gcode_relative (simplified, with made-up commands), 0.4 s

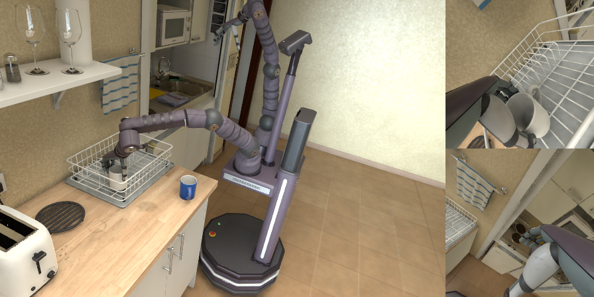R 339 19 634, 0 0 -100, 100 0 0, 114, tips 15 -24 137, 21 109 141, 4 109 141, -13 110 136, -28 111 118. L 520 677 100, 0 0 -100, -95 30 0, 72, tips 15 0 140, 21 -87 141, 4 -86 141, -12 -79 136, -27 -82 121. Camera -257 1586 933, 28 -83 -48, -91 -39 15

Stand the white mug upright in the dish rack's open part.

T2 G91 G1 X0.0 Y0.0 Z0.0 A0.0 B0.0 C0.0 S97.0
T2 M100 (thumb) -0.2 18.0 0.0
T2 M100 (index) 0.1 -13.4 0.1
T2 M100 (middle) 0.0 -13.3 0.3
T2 M100 (ring) 0.0 -18.7 0.0
T2 M100 (little) 0.0 -17.7 0.1
